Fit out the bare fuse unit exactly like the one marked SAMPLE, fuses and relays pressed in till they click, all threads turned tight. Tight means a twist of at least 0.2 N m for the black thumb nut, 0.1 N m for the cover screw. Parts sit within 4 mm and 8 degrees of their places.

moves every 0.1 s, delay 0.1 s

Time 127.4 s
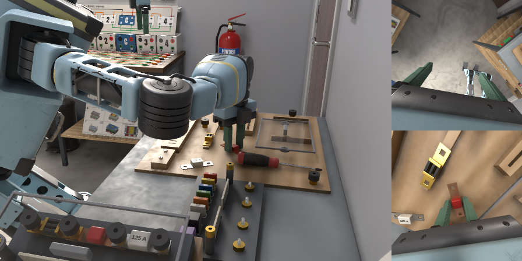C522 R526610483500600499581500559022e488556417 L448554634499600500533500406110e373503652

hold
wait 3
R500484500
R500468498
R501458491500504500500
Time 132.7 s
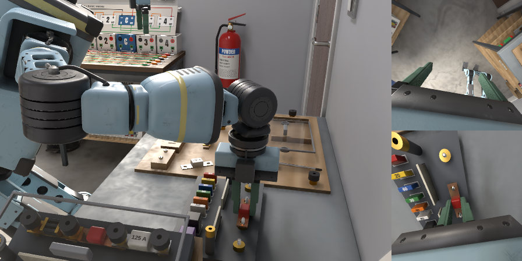C522 R525605405500600499598500479020e451544384 L448554634499600500533500406110e373503652

hold
R501500500
R501498500
R500487501
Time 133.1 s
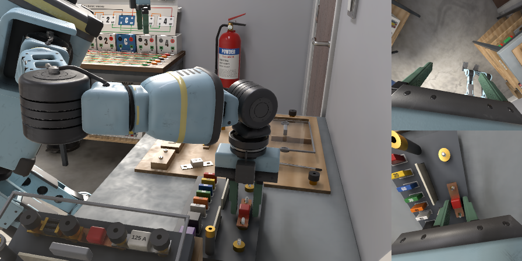C522 R525605404500600499598500479030e451544384 L448554634499600500533500406110e373503652

R499472501
R497463508
R494461519
R489473535
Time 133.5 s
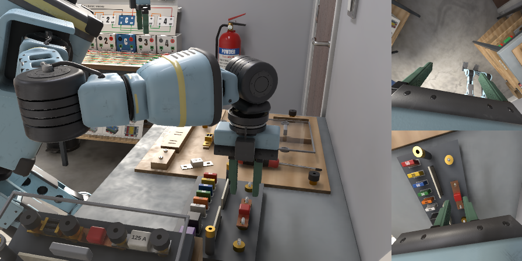C522 R524593407501600499598499479030e450543383 L448554634499600500533500406110e373503652

R485489547
R483501553
R483506553
R484507553
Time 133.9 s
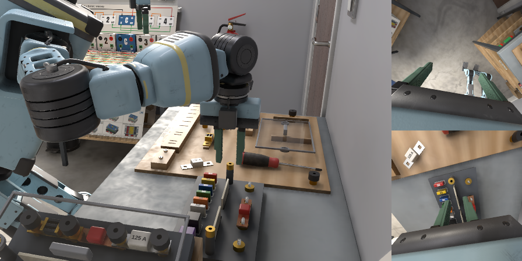C522 R518589427500600499598499479030e453543384 L448554634499600500533500406110e373503652

R484507554
R486507554
R488507554e529506518
R491508555
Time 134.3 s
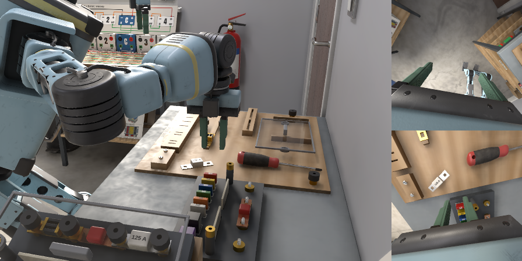C522 R511592450500600499598499479030e461547389 L448554634499600500533500406110e373503652

R494507556
R496508556
R500507555501500500500
R502506551
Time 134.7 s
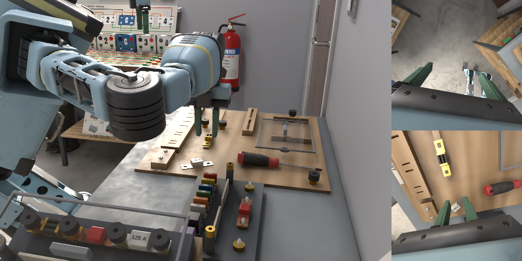C522 R508595474500600499598500479030e477551402 L448554634499600500533500406110e373503652

R503506546e527505536
R504505536
R504502525
R503501514
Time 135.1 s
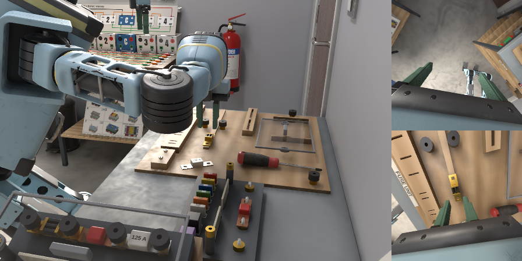C522 R509597492500600499598500479030e489554417 L448554635499600500533500406110e373503652

hold
hold
hold
R500500500500500500514
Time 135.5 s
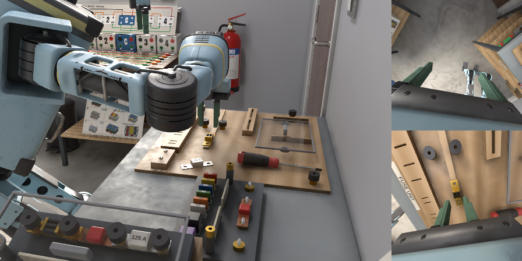C522 R510598495500600500598500479030e490554421 L448554634499600500533500406110e373503652

hold
hold
hold
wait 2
R501513500
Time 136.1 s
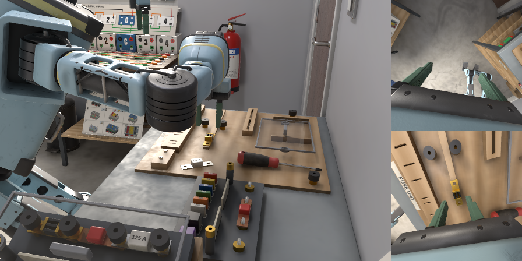C522 R510598495500600500598500479044e490554421 L448554634499600500533500406110e373503652

R501526501
R501526501
R501518501
R500510501
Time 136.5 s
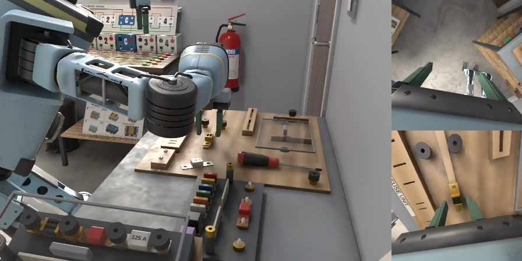C522 R510606495500600500598500479044e490558421 L448554634499600500533500406110e373503652

hold
R500500500
hold
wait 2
R500500500501500500471
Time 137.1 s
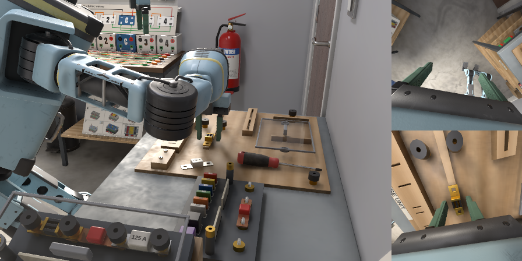C522 R510608495500600500598500479044e490559421 L448554634499600500533500406110e373503652

hold
hold
hold
hold
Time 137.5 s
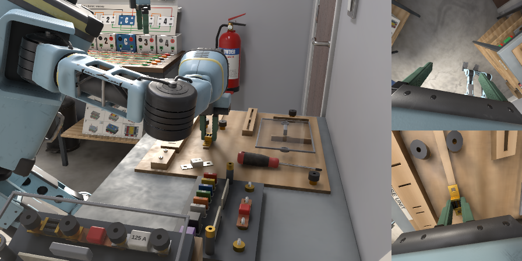C522 R510608495500600501598500479020e489559420 L448554634499600500533500406110e373503652

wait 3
R500484500
R501468499
R506458492
R511458482
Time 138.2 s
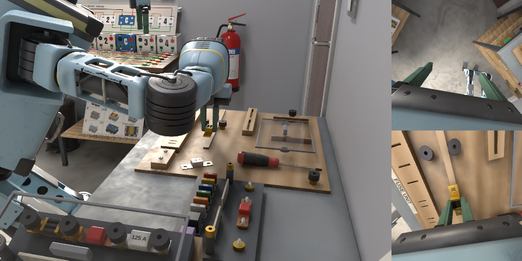C522 R510599495500600501598500479020e490556421 L448554635499600500533500406110e373503652

R519465470
R526475461
R528483455e487488480
R528488453e486490480
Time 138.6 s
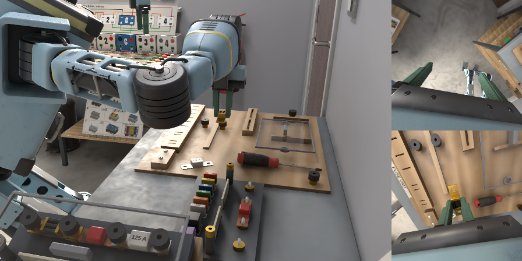C522 R520585481500600501598500479020e487550414 L448554634499600500533500406110e373503652

R524491451e484493479
R519493449e482495478
R513496446e480496478
R508499445499500500500e477497477
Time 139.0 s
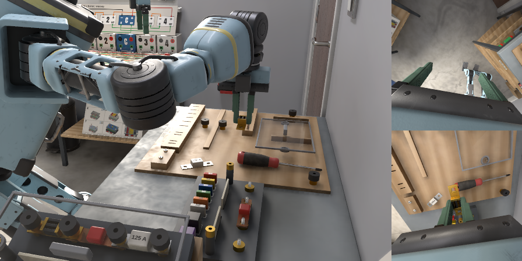C522 R530582459500600501598500479020e480547405 L448554635499600500533500406110e373503652

R502502445
R497506445
R495509446
R494515449
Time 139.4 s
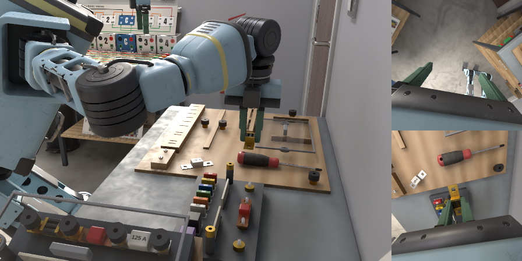C522 R530583435500600500598500479020e469545395 L448554634499600500533500406110e373503652

R495524461
R497530476
R499528489
R499522497
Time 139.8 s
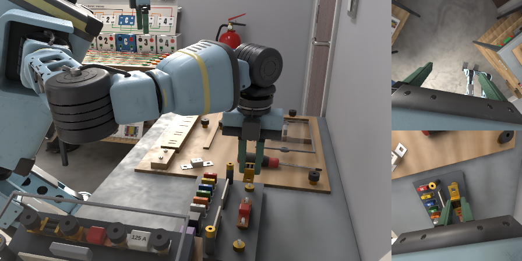C522 R529594421500600500598500479020e459545388 L448554634499600500533500406110e373503652

R500512500
hold
hold
hold
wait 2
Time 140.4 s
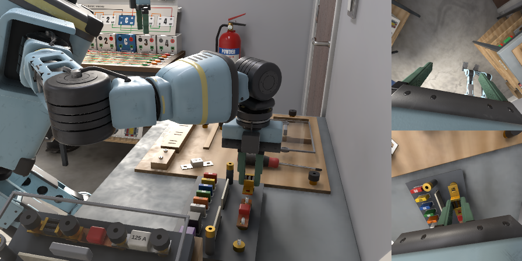C522 R529599420500600500598500479020e459546388 L448554634499600500533500406110e373503652

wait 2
R500501500
R499502500501499500500
R499504500
R500505500
R500506500
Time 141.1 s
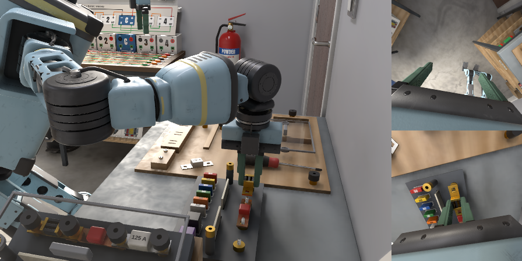C522 R529600420500600501598500479020e458546387 L448554634499600500533500406110e373503652

R500506500
R500505500
R500505500
R500505500
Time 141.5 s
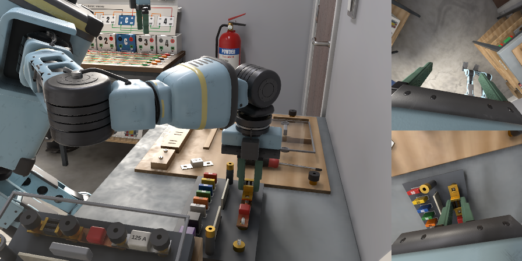C522 R529602420500600501598500479020e458546387 L448554634499600500533500406110e373503652

R500506500
R500506500
R500505500
hold
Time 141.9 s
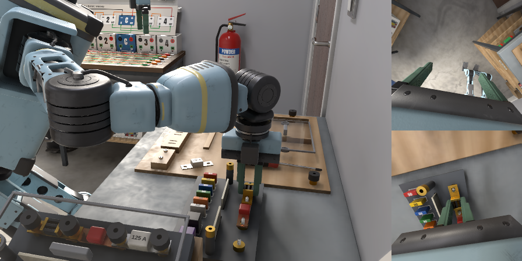C522 R529604420500600501598500479020e458547387 L448554634499600500533500406110e373503652

R500500500
hold
hold
hold
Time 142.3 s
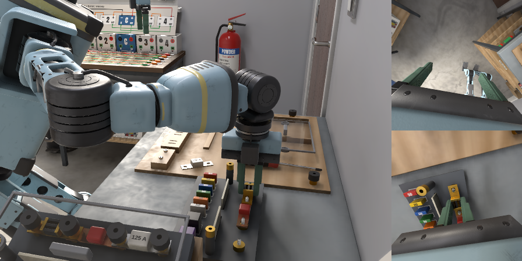C522 R529604420500600501598500480020e458547387 L448554634499600500533500406110e373503652

hold
hold
R500500500500500500510
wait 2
R500491500
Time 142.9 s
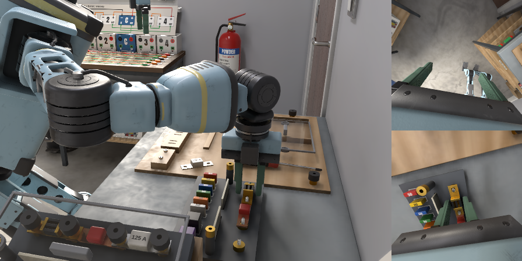C522 R529604420500600501598500479030e458547387 L448554634499600500533500406110e373503652

R500476500
R498466504500504500500
R494466508500510500500
R490476515500515500500
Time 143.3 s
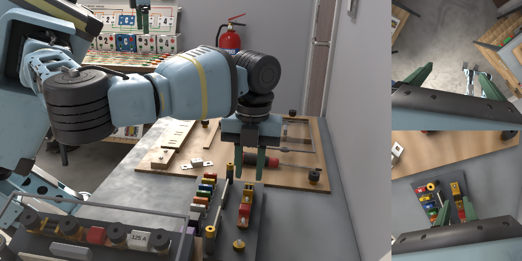C522 R528594421500600501597500475030e458546387 L448554634499600500533500406110e373503652

R486489521500517500500
R483498525500518500500
R482503526500519500500
R482505526500520500500
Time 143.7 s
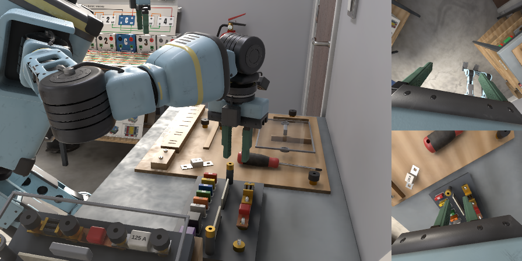C522 R522589431501600501587500451030e458545387 L448554634499600500533500406110e373503652

R482507525500520500500
R482507525501519500500
R483508526501519501500
R483508526500519501500
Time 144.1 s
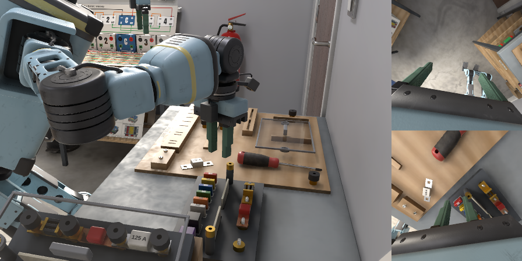C522 R513592442501600501570500428030e458545387 L448554634499600500533500406110e373503652

R483508525500519500500
R482507525500519500500
R482507525500519500500
R484507523500518500500
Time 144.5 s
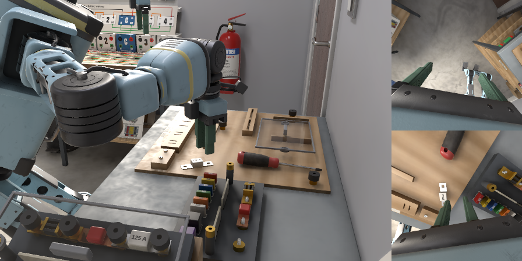C522 R506595453501600500546500411030e461547389 L448554634499600500533500406110e373503652

R487506519500515500500e509501506
R491504513500510500500
hold
hold
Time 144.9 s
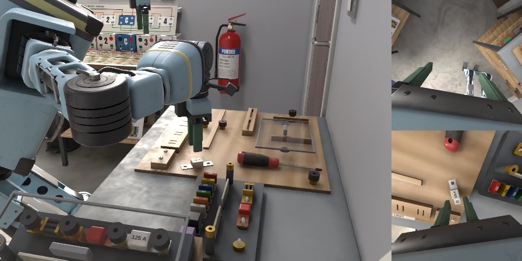C522 R501598460501600499529499404030e464548391 L448554635499600500533500406110e373503652

hold
hold
R500500501501500500515
hold
R500500500
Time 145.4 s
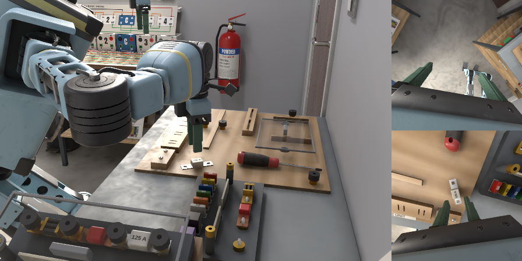C522 R501598460501600500529500404041e464548391 L448554634499600500533500406110e373503652

hold
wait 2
R502510501499500501500
R503519502
R503523502
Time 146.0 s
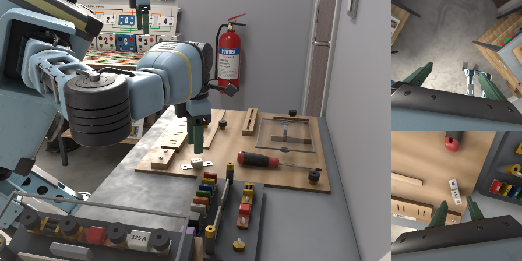C522 R501599460500600500529500404045e465549391 L448554634499600500533500406110e373503652

R502520501
R501516500
R500511500
R500505500
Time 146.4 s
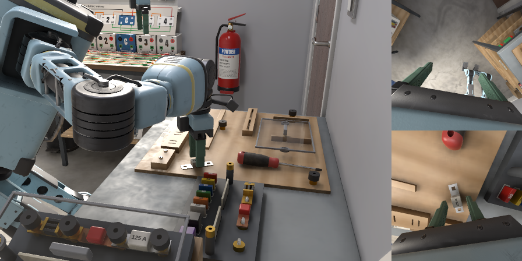C522 R502608460500600500529500404045e465551392 L448554634499600500533500406110e373503652

hold
R500500500
hold
R500500500500500500473
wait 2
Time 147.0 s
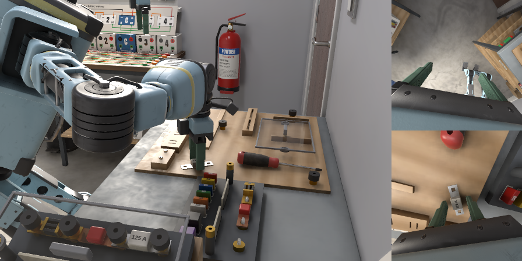C522 R502609460500600500529500404044e465551392 L448554634499600500533500406110e373503652

hold
hold
hold
R500500500500500500496
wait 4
R500484500
R500469500500501500500
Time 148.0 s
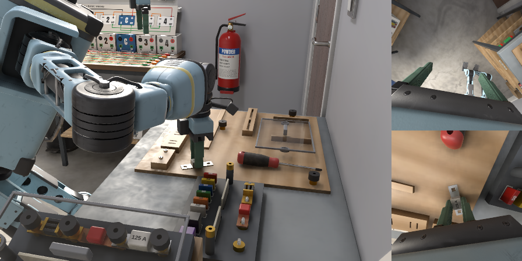C522 R502609460500600500529500404021e465551392 L448554634499600500533500406110e373503652

R502462498500506500500
R505463494500510501500
R512470489500515501500
R517478484500518500500
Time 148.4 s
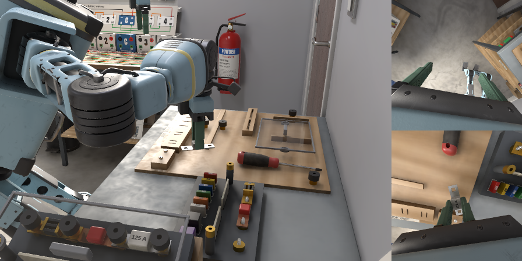C522 R503594459500600500521500402021e466548392 L448554635499600500533500406110e373503652

R520484481500519500500
R521488479500519500500
R522490478499519500500
R523491478499519499500
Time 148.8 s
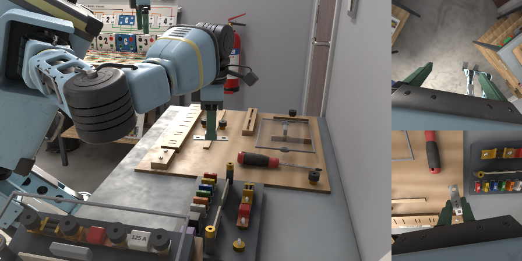C522 R511587452499600500493500400021e465547392 L448554634499600500533500406110e373503652

R522492478500518499500
R521493477500518500500
R519493476500519500500
R517493475500519500500
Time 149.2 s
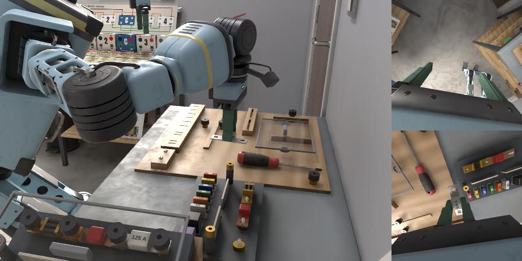C522 R521583442499600500465500406021e465546392 L448554634499600500533500406110e373503652

R514492472500519500500e498494498
R512492471500519500500
R509491471499519499500
R505492470499519500500
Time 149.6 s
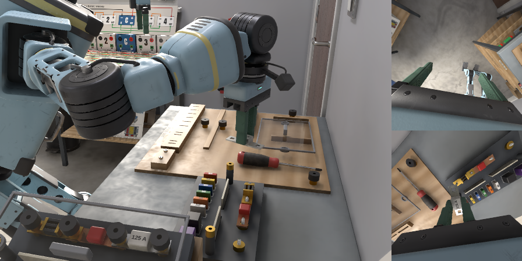C522 R528580430499600501440500420021e464544391 L448554634499600500533500406110e373503652

R501492469500519500500
R499492469500519500500
R496492469500519500500
R494493469500519500500
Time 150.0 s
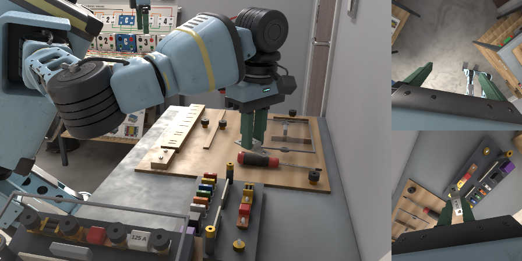C522 R529576417499600500420499441021e461543389 L448554634499600500533500406110e373503652

R492495469500518500500
R491497470499518500500
R491501470499519500500
R491506471500519500500
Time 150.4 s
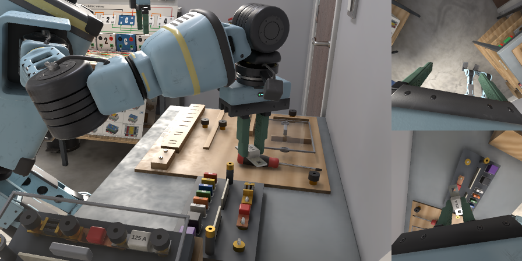C522 R526574403499600501406499465021e455542385 L448554634499600500533500406110e373503652

R492514474500519500500
R494521478500519500500
R496526484500519500500
R497529489500518500500
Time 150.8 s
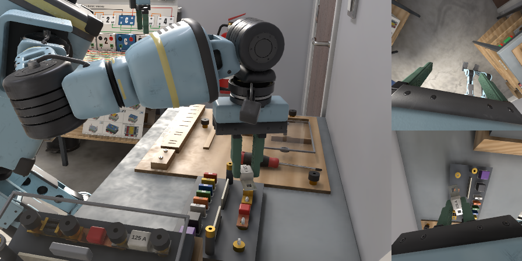C522 R523580392499600501400499494021e448541382 L448554634499600500533500406110e373503652

R498531494500516500500
R499531497500514500500
R500527499500508500500
R500521500
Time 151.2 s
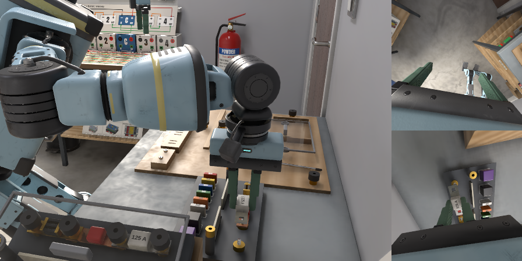C522 R522593389499600501402499519021e445541381 L448554634499600500533500406110e373503652

R500512501
hold
hold
hold
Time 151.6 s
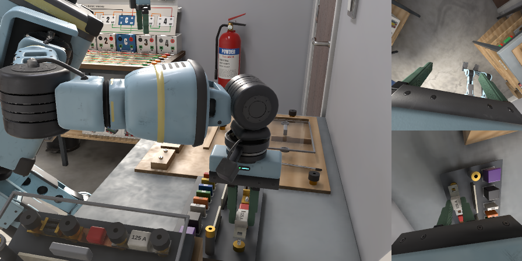C522 R522599389499600501402499521021e445541381 L448554634499600500533500406110e373503652

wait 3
R500500500500501499500
R500501500
R500503500
R500505500
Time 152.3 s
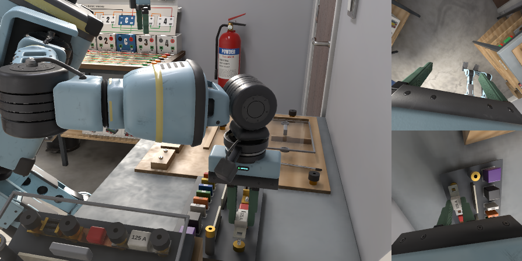C522 R522599389500600501402500522021e445541381 L448554634499600500533500406110e373503652

R500506500
R500506500
R500505500
R500505500
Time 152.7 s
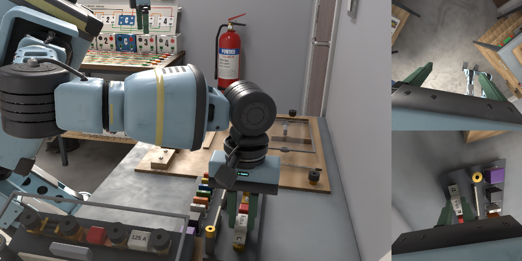C522 R522602389500600501402500522021e445541381 L448554634499600500533500406110e373503652

R500505500
R500506500
R500506500
R500505500
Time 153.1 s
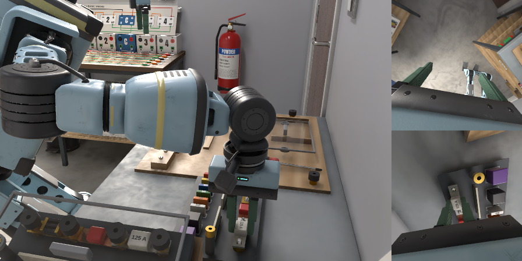C522 R522604389500600501402500522021e445541381 L448554635499600500533500406110e373503652

R500500500500500500500
hold
hold
hold
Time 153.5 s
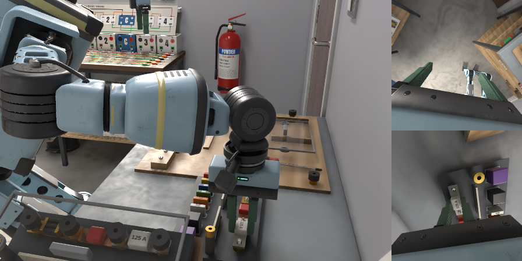C522 R522604389500600500402500522021e445541381 L448554634499600500533500406110e373503652

hold
hold
R500500500500500500510
hold
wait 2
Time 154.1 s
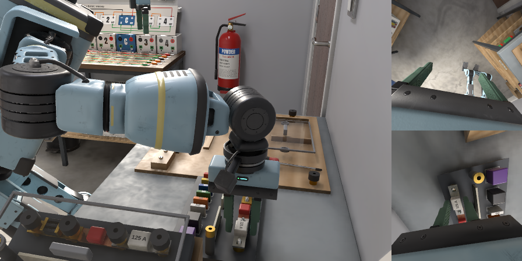C522 R522604389500600500402500522031e445541381 L448554634499600500533500406110e373503652

hold
R500490500
R500475500
R497466507500496500500
R493464518500490500500
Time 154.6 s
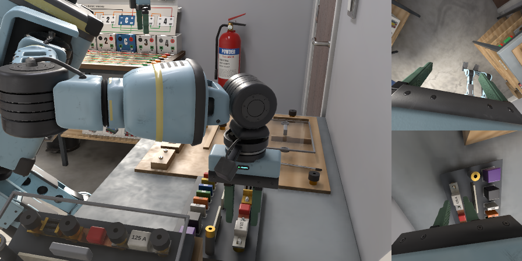C522 R522597389500600500402500521031e445541381 L448554634499600500533500406110e373503652

R488473530500486500500
R484487540500483501500
R481497546500482501500
R481502548500481500500
